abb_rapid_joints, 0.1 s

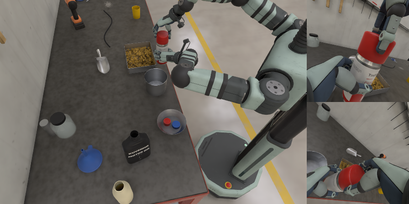R joints 110 4 90 58 71 6 -54, 622 22 282, 1 -1 -100, 94 34 0, 59, tips 13 4 106, 18 77 107, 3 75 105, -11 76 102. L joints 95 22 67 103 34 70 40, 622 24 186, 71 -61 -36, -65 -76 0, 62, tips 14 -3 105, 18 -80 107, 3 -75 105, -11 -75 103. Torso joints 786. Camera 161 775 910, 34 -48 -81, -83 -56 -1
T_ROB_R: MoveAbsJ [110.0,3.7,89.7,58.3,71.4,6.0,-54.3], vmax, fine, tool0;
T_ROB_R: g_MoveTo 59.4;
T_ROB_R: Set_thumb [12.7,4.3,106.1];
T_ROB_R: Set_index [17.8,77.2,107.2];
T_ROB_R: Set_middle [3.3,75.3,105.2];
T_ROB_R: Set_ring [-10.7,75.8,102.2];
T_ROB_L: MoveAbsJ [94.6,21.9,67.4,102.5,33.7,69.9,39.9], vmax, fine, tool0;
T_ROB_L: g_MoveTo 61.6;
T_ROB_L: Set_thumb [14.3,-3.5,104.7];
T_ROB_L: Set_index [17.5,-79.9,106.9];
T_ROB_L: Set_middle [3.2,-75.4,105.3];
T_ROB_L: Set_ring [-11.3,-75.2,102.6];
Set_torso [786.1];

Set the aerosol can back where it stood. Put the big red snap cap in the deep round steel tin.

T_ROB_R: MoveAbsJ [110.3,3.6,89.7,58.0,71.6,5.6,-54.4], vmax, fine, tool0;
T_ROB_R: g_MoveTo 44.4;
T_ROB_R: Set_thumb [13.8,33.7,103.8];
T_ROB_R: Set_index [17.2,63.3,108.1];
T_ROB_R: Set_middle [3.2,63.1,103.4];
T_ROB_R: Set_ring [-10.7,75.5,102.2];
T_ROB_L: MoveAbsJ [94.6,22.0,67.6,102.6,33.7,69.8,39.9], vmax, fine, tool0;
T_ROB_L: g_MoveTo 46.6;
T_ROB_L: Set_thumb [17.7,-41.7,96.6];
T_ROB_L: Set_index [17.4,-67.1,107.9];
T_ROB_L: Set_middle [4.0,-64.6,103.4];
T_ROB_L: Set_ring [-10.9,-71.0,102.7];
